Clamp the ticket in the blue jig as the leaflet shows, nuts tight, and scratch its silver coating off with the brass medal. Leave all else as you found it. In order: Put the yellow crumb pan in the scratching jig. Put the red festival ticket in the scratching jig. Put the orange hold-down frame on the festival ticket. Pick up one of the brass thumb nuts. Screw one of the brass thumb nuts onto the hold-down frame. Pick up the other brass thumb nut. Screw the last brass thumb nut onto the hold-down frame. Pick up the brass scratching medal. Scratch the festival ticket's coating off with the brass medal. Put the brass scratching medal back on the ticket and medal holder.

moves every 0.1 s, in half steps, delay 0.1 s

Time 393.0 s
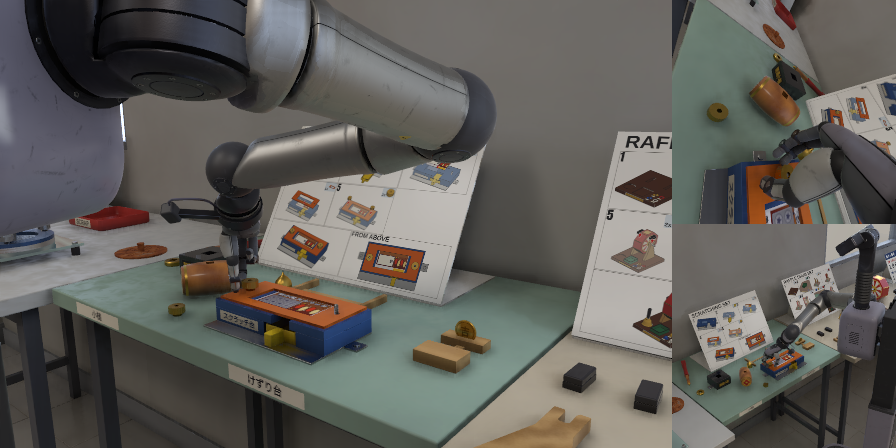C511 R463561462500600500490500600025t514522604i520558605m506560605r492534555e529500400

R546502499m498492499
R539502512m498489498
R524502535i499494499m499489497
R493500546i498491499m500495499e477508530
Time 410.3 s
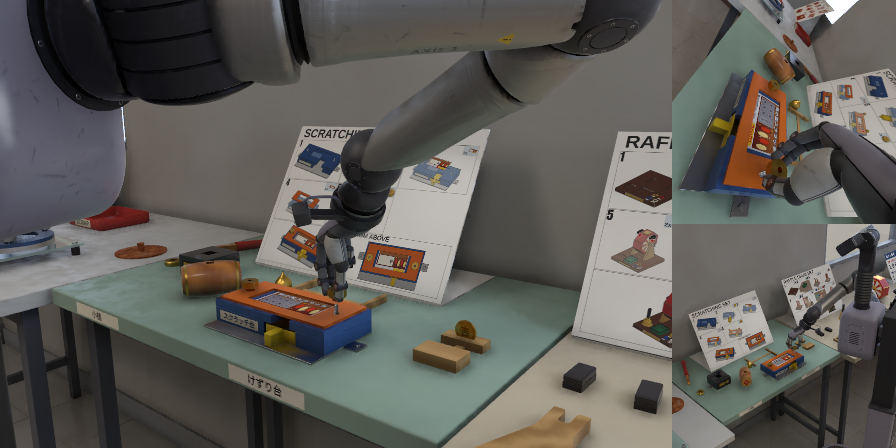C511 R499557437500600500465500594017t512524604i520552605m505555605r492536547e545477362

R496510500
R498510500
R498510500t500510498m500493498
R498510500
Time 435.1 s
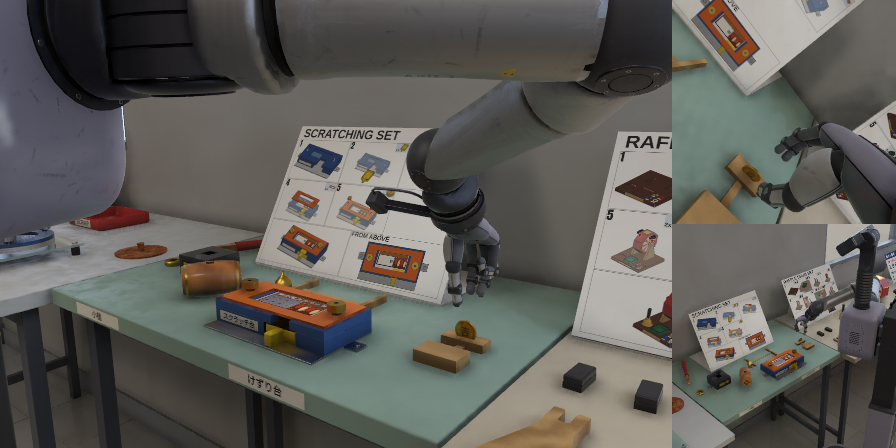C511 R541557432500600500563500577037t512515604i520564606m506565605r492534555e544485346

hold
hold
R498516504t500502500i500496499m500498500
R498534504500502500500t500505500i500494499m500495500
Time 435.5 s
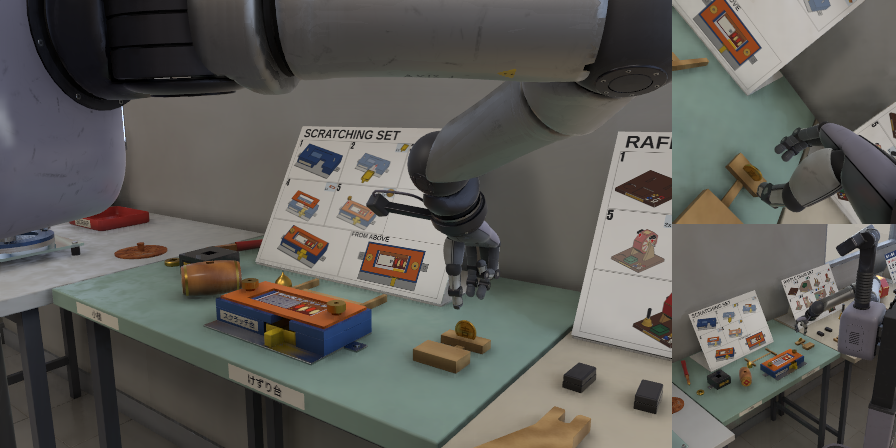C511 R541557432500600500563500578037t512515604i520564606m506565605r492534555e544485346

R500548504i500494500
R500548504t500504500m500495500
R498542502t500503500i500497500m500496500
R498532502t500506499m500497499
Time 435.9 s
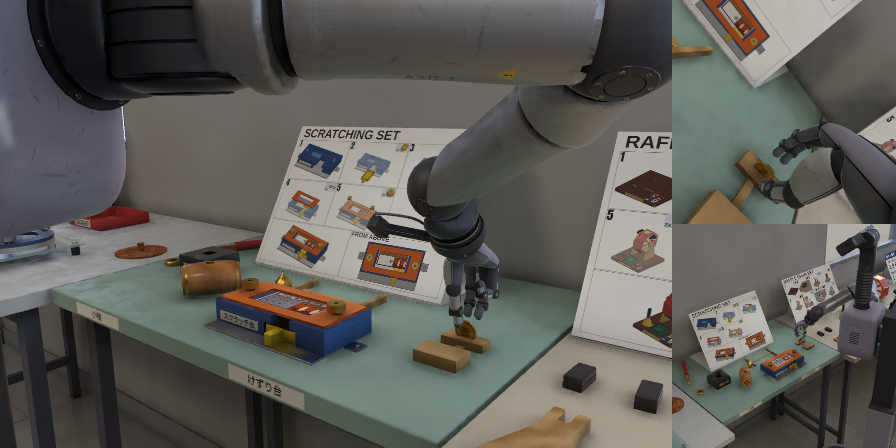C511 R541565433500600500563500577026t513520604i520558605m506559605r492534555e545485350

R498520500t500502500i500499500m500498500
Rt501506499i499496499m500497499
Rt501514496i499492498m499493498r500500498
Rt500499500i500501500m500500501r500500501
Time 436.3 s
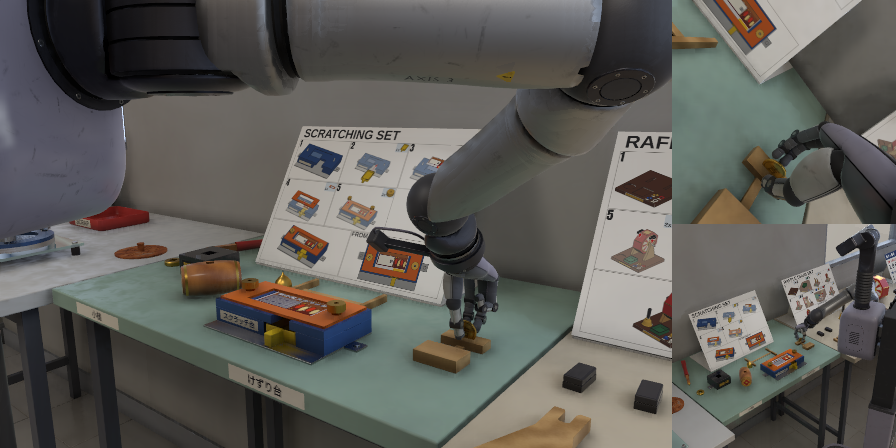C511 R541568433500600500563500577018t513525604i520555605m506555604r492534555e545486352

Rt499495501r500500501
hold
Rt500501501i500497500m500495500
hold
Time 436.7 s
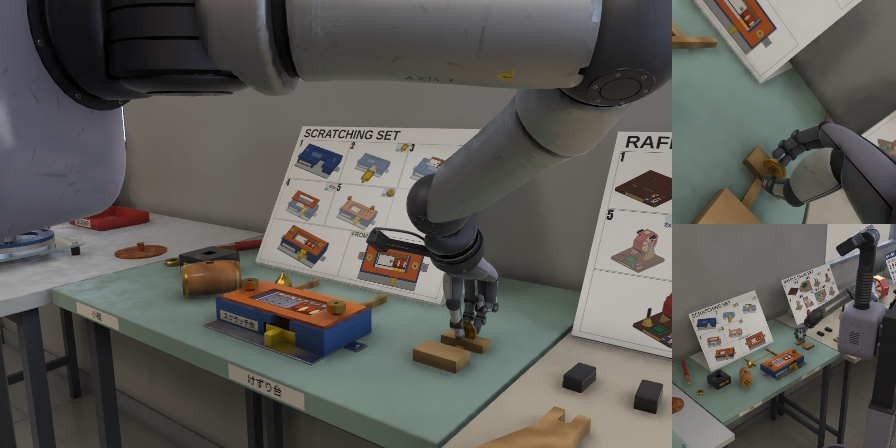C511 R541569433500600500563500577020t512524604i520556605m505556605r492534556e545486352

Rt500504501m500494500
Rt500504500i500497500m500495500
Rt500504500i500497501m500495500
Rt500505500i500497501m500494500
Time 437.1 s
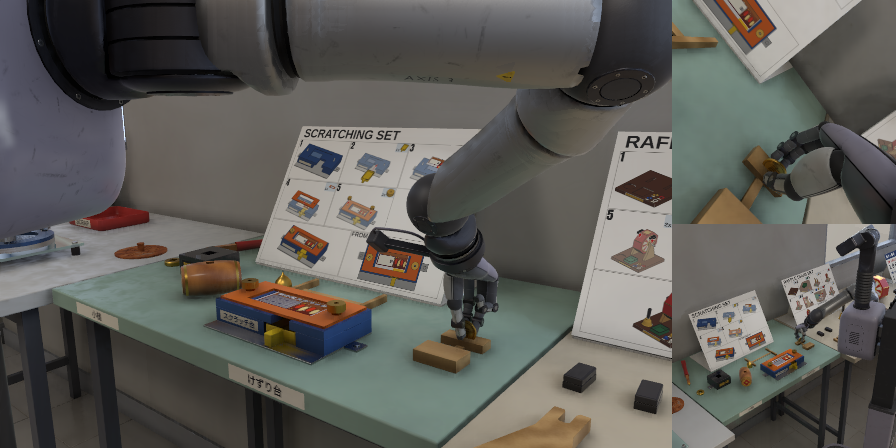C511 R541569433500600500563500577009t513528605i520551605m505548605r492534556e545486352

Rt500504500i500496500m500495500
Rt500505500i500494500m500496500
Ri500494500m500499499
Rt500500499i500494500
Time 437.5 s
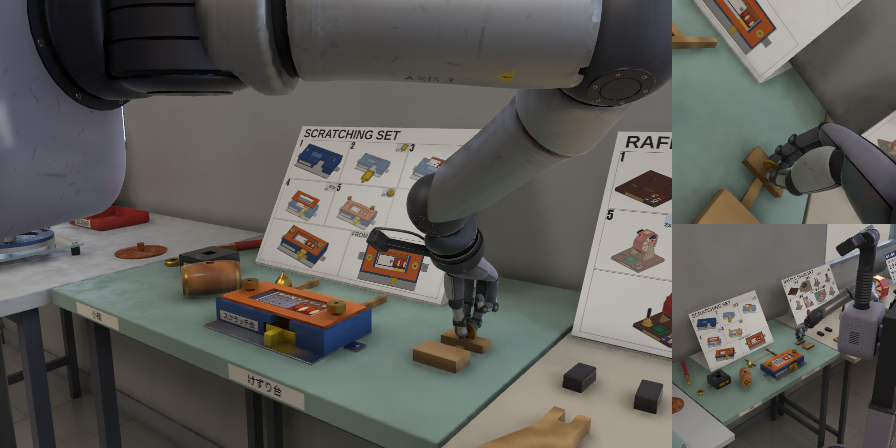C511 R541568433500600500563500577001t513532605i520546606m506544606r492534556e545486352

Rt501512495i499495497m499492496r500500499
Rt503525488i497490494m498486492r500500497
Rt505534481i496486491m498482489
Rt505532482
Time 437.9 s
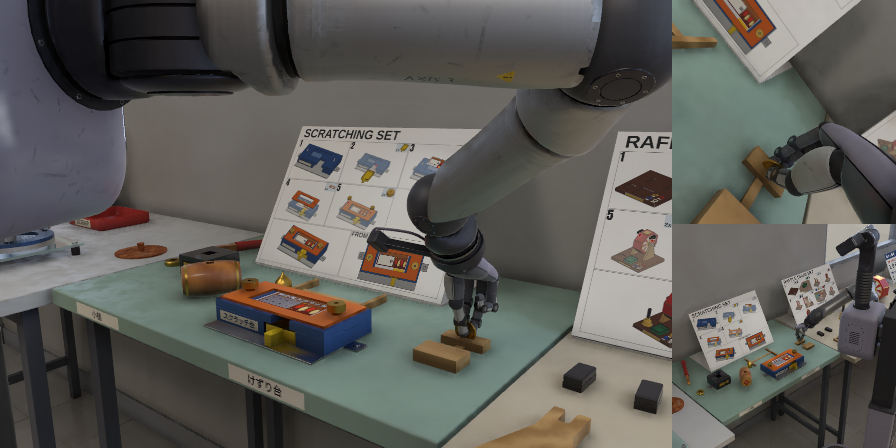C511 R541569433500600500563500577000t513534604i519544605m506544605r492534554e545486352

Rr500500498
Rt504530482r500500498
Rm498482489r500500498
hold
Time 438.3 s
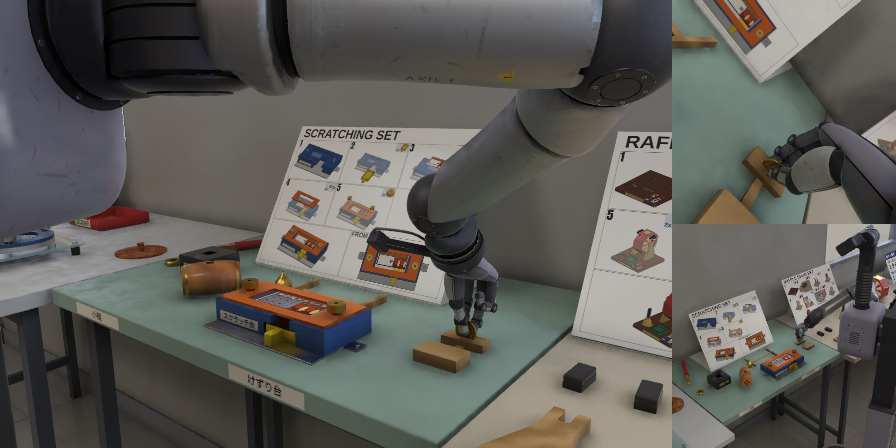C511 R541569433500600500563500577000t513535604i520544605m505544605r492534551e545486352

Rr500500498
hold
hold
R498476500i496485493r500501498
R496450500500498500500
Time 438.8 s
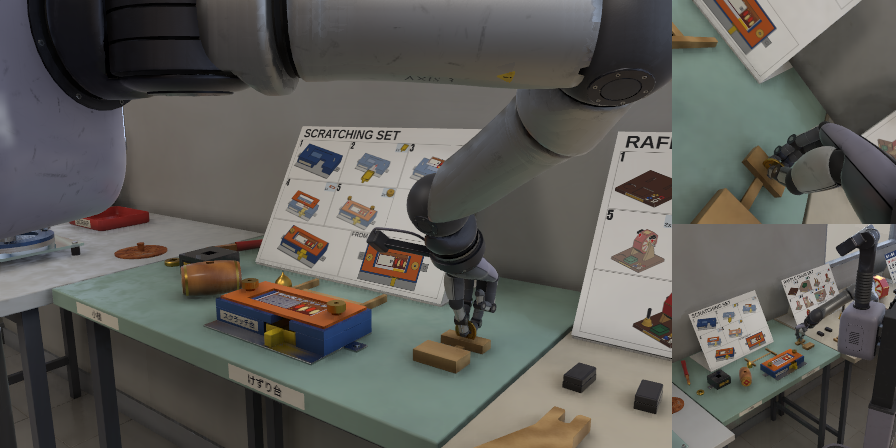C511 R541568433500600500563500577000t513535604i520544605m506544606r492534549e545486352

R484418502502484498500
R465404506504466498500
R434422515506446497500t504529483i497483491r500501499
R409452520506434497500
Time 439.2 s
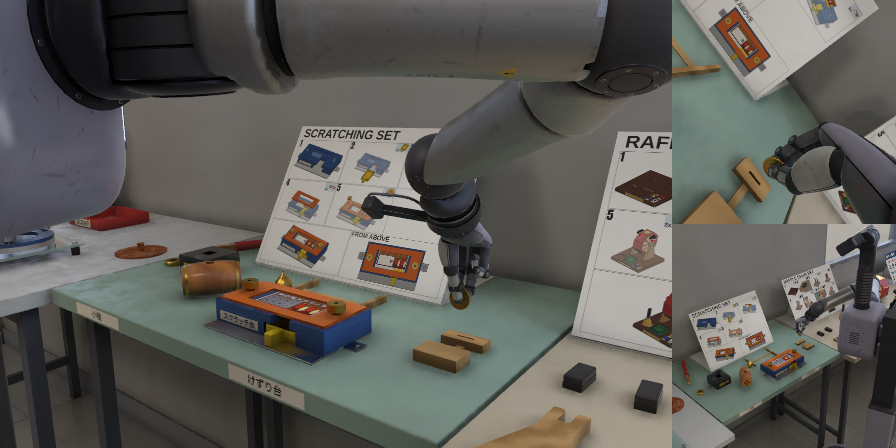C511 R538556434500600501554499584000t513536603i519545605m505544606r492535548e544485346

R395480525506426497500
R395492525506424499500
R397498523508424499500
R401500522508424501500
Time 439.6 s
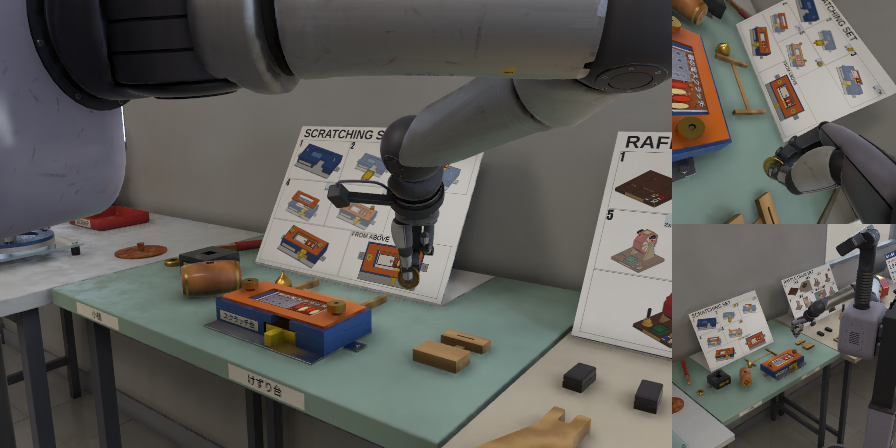C511 R521552438501600505514495599000t513536603i518545605m505543605r492536547e544484346

R403500520508424501500e504502535
R403498522508424501500e503502545
R403498522508426503500
R403498524508430503500
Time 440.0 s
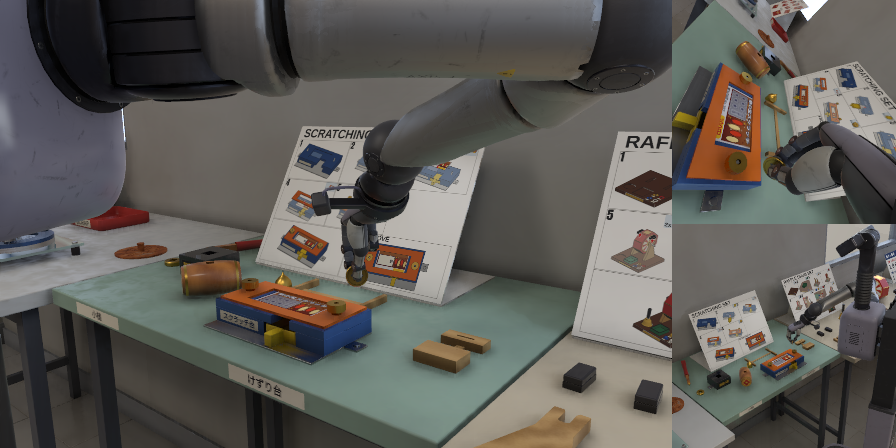C511 R506552441498600509475491596000t513536603i518545605m505543605r492536547e545484352

R407500522506436505500t503528484
R415502521506442503500
R430512517506450503500
R446526512504460502500
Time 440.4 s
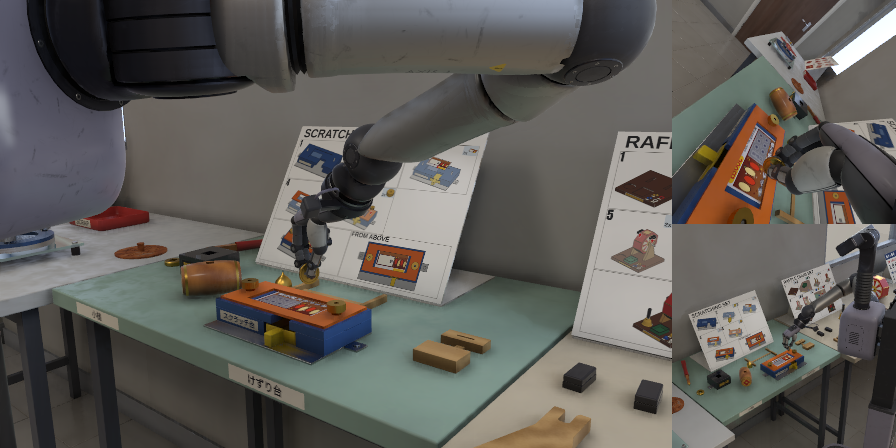C511 R490552444492599510440487579000t513536603i518545605m505543605r492536547e545483364

R467536507502470502500
R484536502502478502500
R494524501
hold
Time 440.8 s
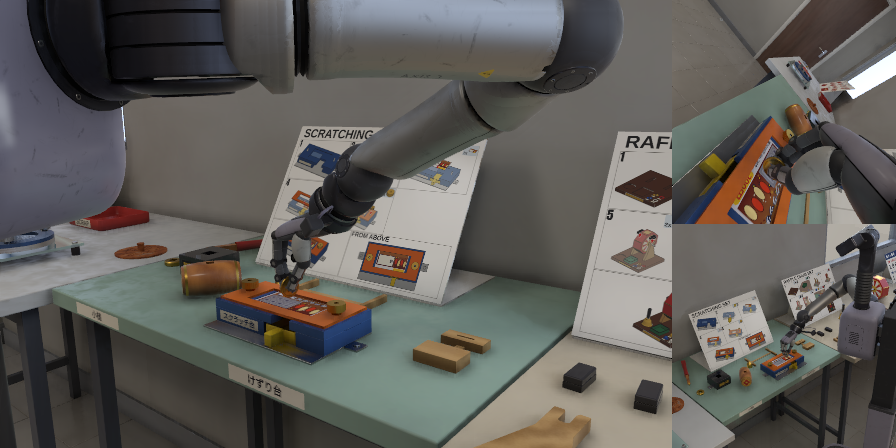C511 R483558446488599510425485564000t513536603i518545605m505543605r492536547e544484373

R498502500500498500500
Rt502528484i498484492m498482488
hold
hold
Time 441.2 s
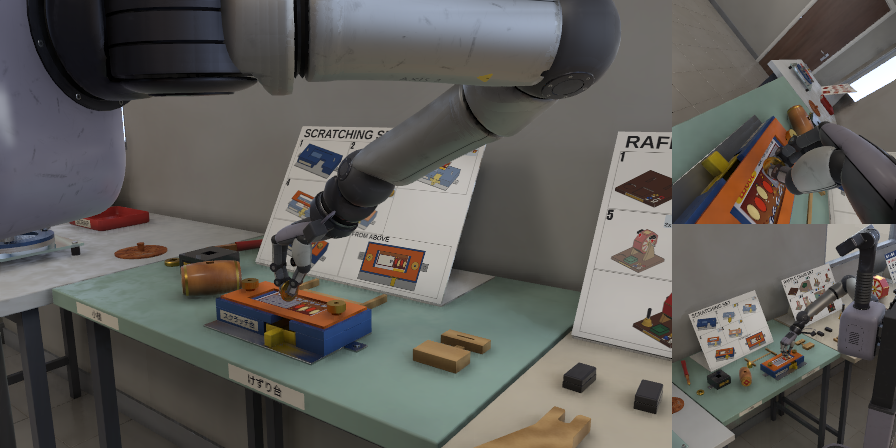C511 R483558446488599510424484563000t513536603i518545605m505543605r492536547e544485374

R498504500
R498508500
R498512500
R498512500
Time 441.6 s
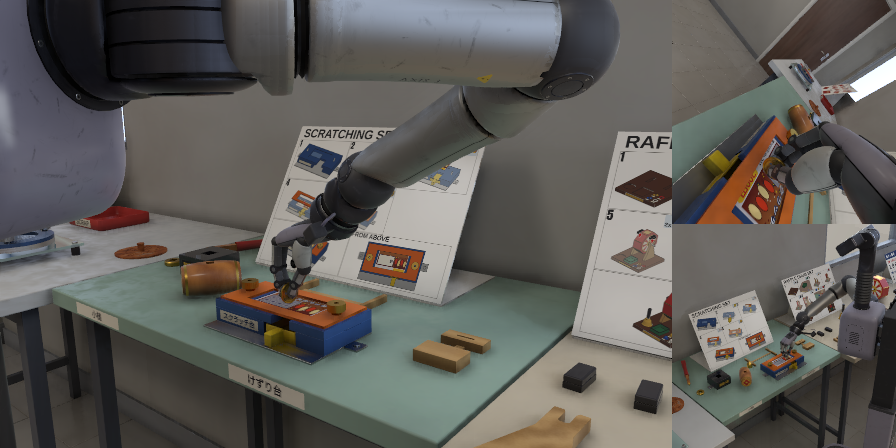C511 R483559446488599510424484563000t513536604i520545605m505543605r492536547e544485374

R498512498
R498510498
R500508500
hold
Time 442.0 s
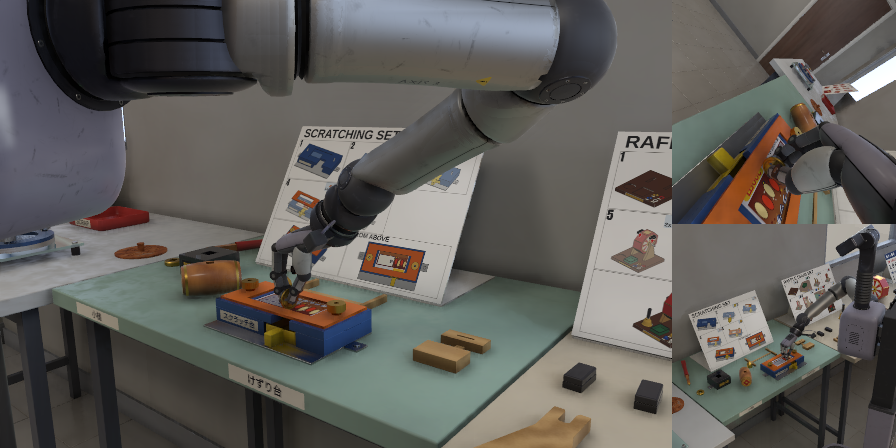C511 R483561446488599510424484563000t513536603i520545605m505543605r492536547e543486374

R498502500
hold
hold
hold
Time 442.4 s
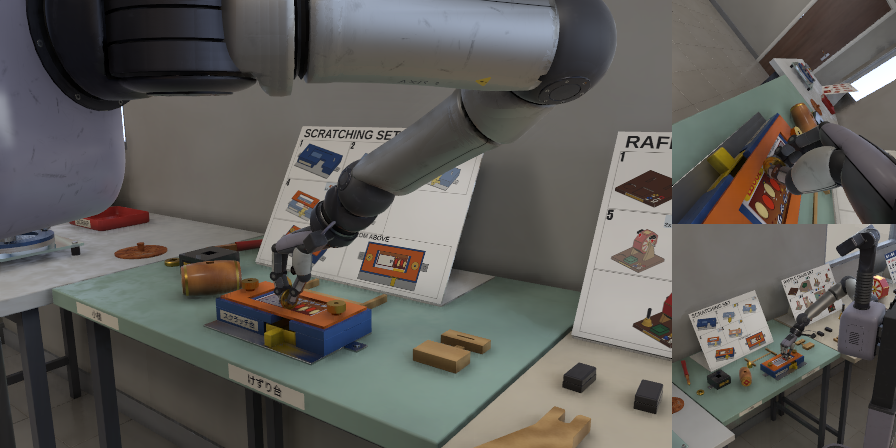C511 R483561446488599510424484563000t513536603i520545605m505543605r492536547e543486375

R482502514500498500500
R465502528
R452504539t501528484e481500560
R447504543e477498566
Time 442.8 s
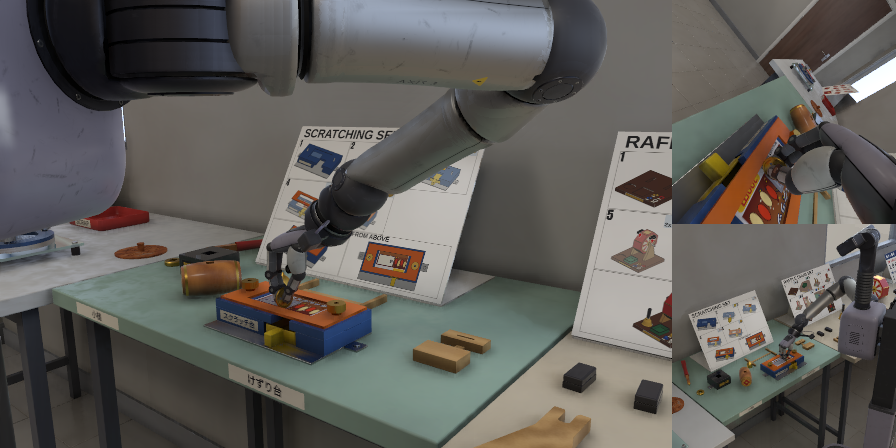C511 R481561447488599510424484563000t513536603i520545605m505543605r492536547e543486378

R445502542e475498564
R449502541
R465502530
R484502516
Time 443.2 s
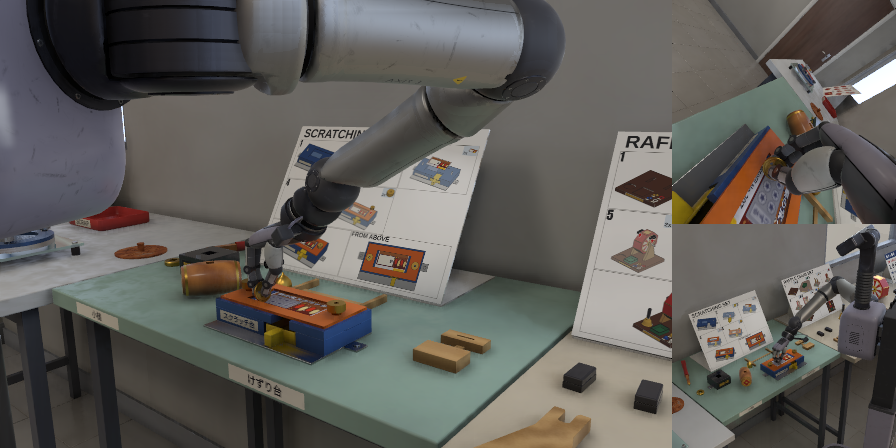C511 R472562455488599510423484562000t512536603i520545605m505543606r492536547e539485388

R509502495
R531502477
R544504465
R549504457
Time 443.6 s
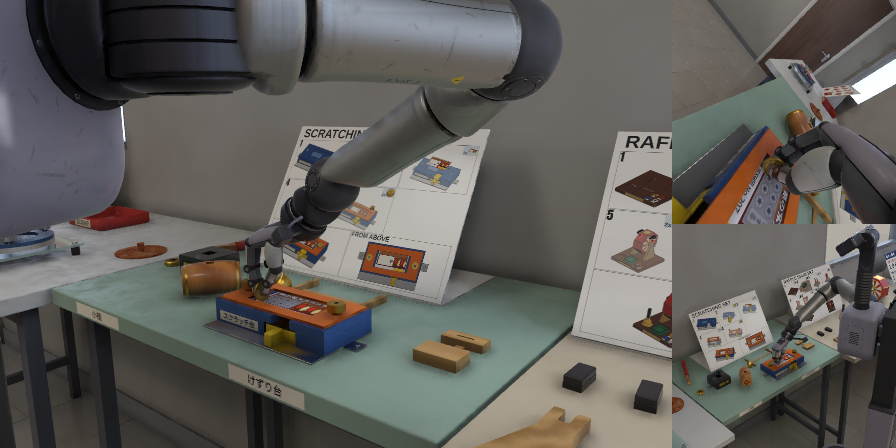C511 R473561455488599510423484562000t512536603i520545605m505544606r492536547e538485388

R549504455
R547502457
R535502472
R519504490m498481487
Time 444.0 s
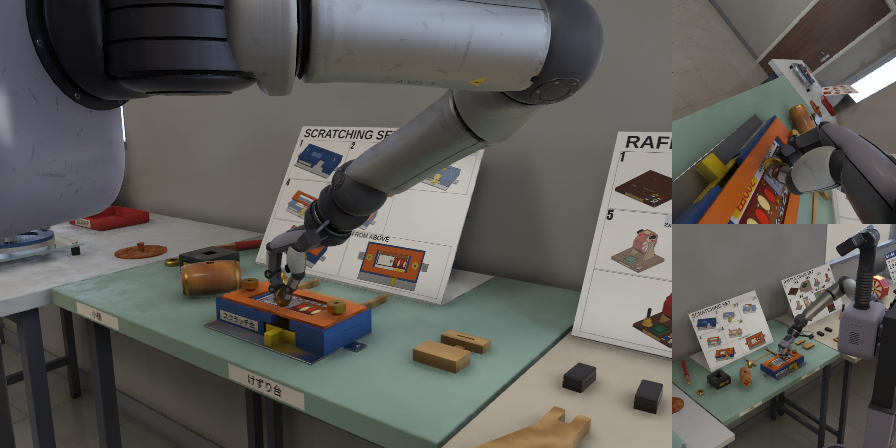C511 R482561448487599510424484562000t512536603i520545605m505544606r492536547e542486378

R491504511
R469502527
R456502537e482496558
R449502545e477496566
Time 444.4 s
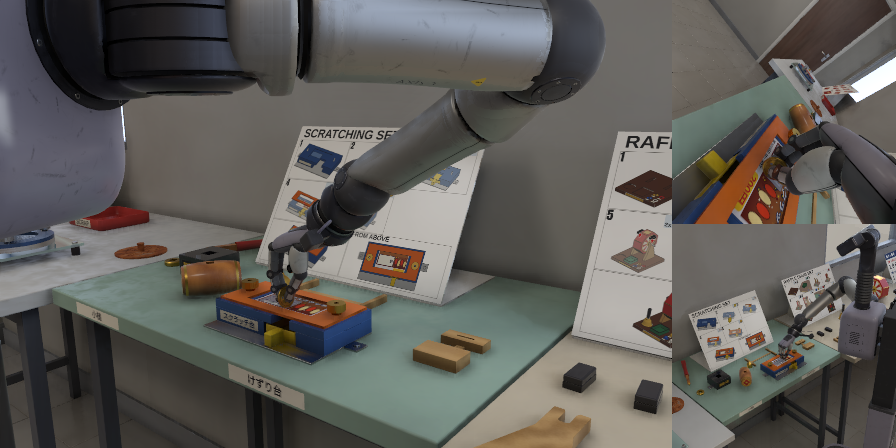C511 R481561449487599510423484562000t512536603i520545605m505544606r492536547e542486378

R447502545e475498564
R449502541
R463502530
R484502516
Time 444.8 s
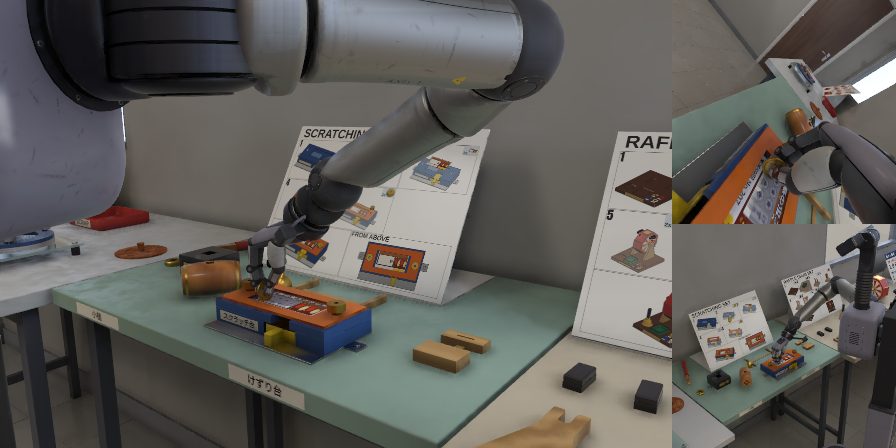C511 R474561455488599510423484562000t512536603i520545605m505544606r492536547e539485388

R509502495
R531502477
R544502463t502527485m498480486
R549504457
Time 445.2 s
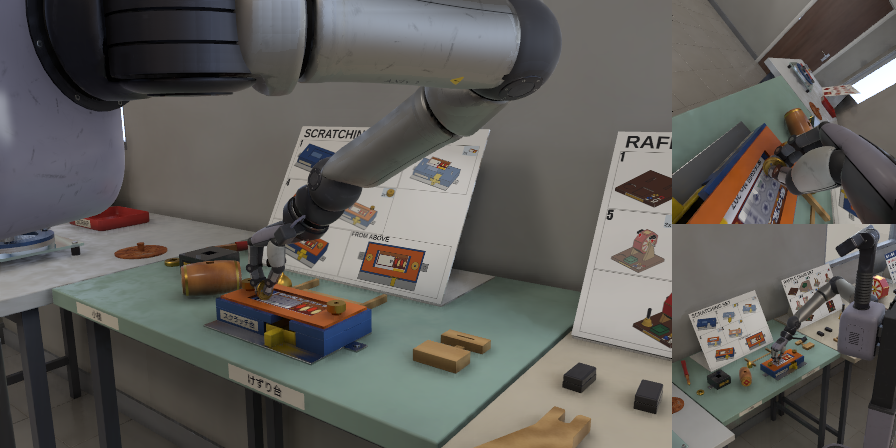C511 R475561455488599510423484562000t512536603i520545605m505544606r492536547e538485389

R551504455
R547504459
R535502472
R517502488
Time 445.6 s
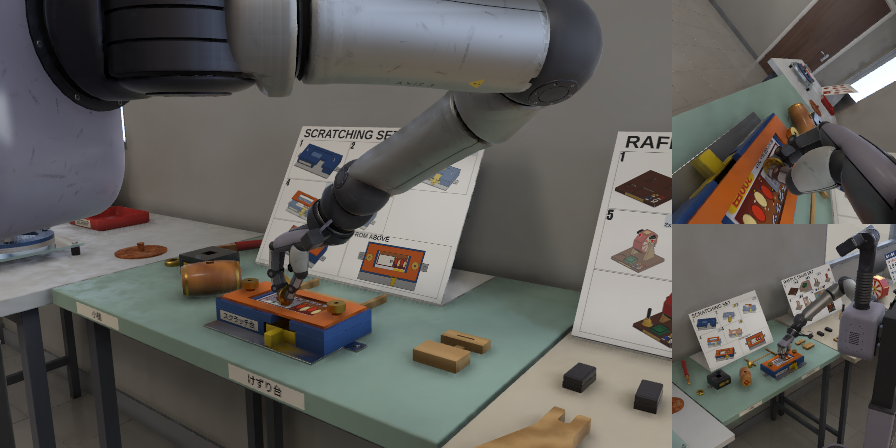C511 R482562449487599511424484562000t512536603i520545605m505543606r492536547e542486378

R491504509
R469504527
R454502539
R447502543e477498564
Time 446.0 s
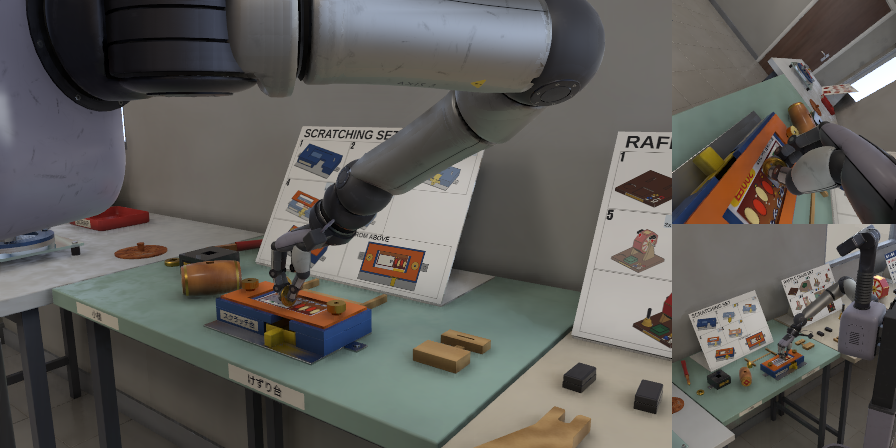C511 R482562450487599510424484562000t512535604i520545605m505543606r492536547e542486378

R447502545
R449502541
R465502530
R484504516
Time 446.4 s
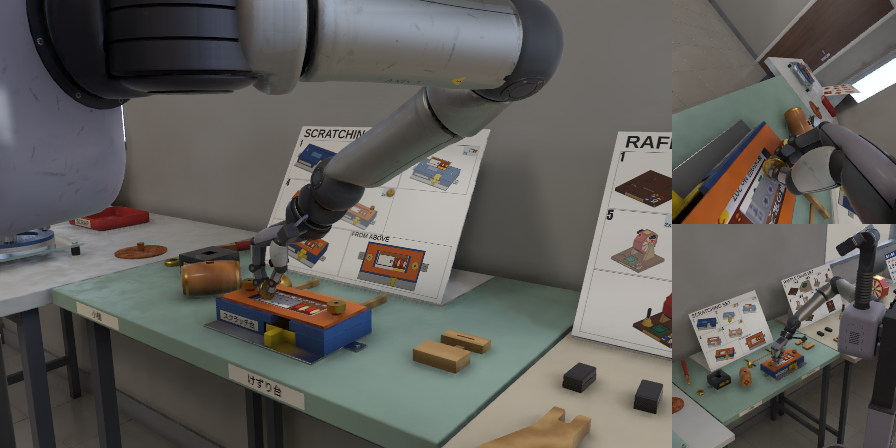C511 R474561457488599510423484562000t512535604i520545605m505543606r492536547e538485388

R511502495
R531502475
R544502463
R549502457
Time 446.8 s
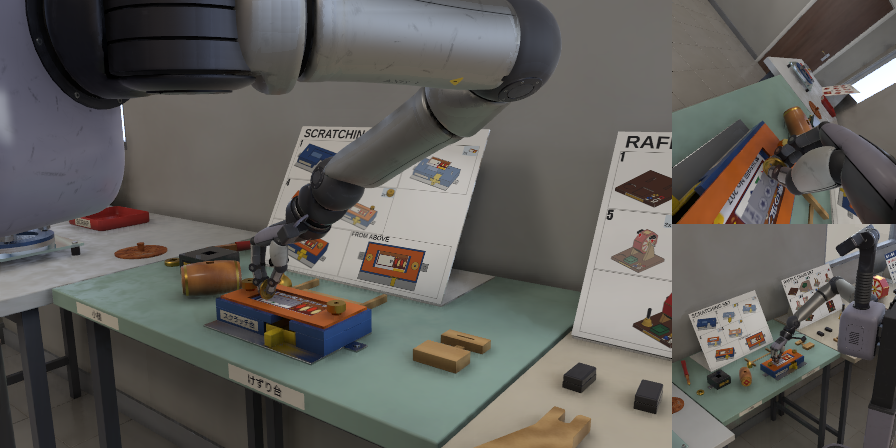C511 R475561456487599510423484562000t512535604i520545605m505543606r492536547e538486389

R549502457
R547504459
R533504469
hold
